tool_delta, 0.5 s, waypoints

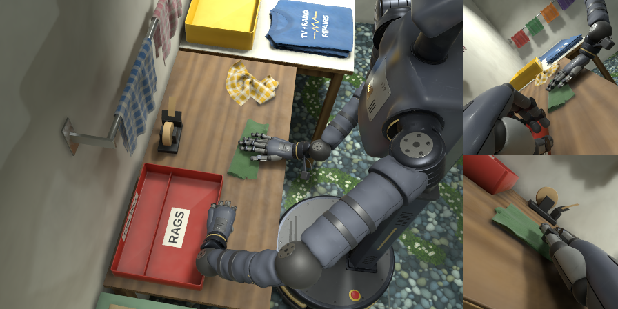R 151 1356 855, -46 88 12, -85 -48 22, 30, tips 56 104 74, 27 144 97, 4 153 102, -17 142 101, -40 123 85. L 34 1229 573, 11 87 49, -17 50 -85, 10, tips 15 -35 125, 21 -60 125, 4 -60 125, -13 -60 122, -28 -62 109. Base. Camera 2099, 3 84 54, 100 -3 0

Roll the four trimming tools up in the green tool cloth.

R500498504500500500499i500500500m500500500r500503496 L500500500500500500501t500500500i500501499m500500500r500500500l500499500
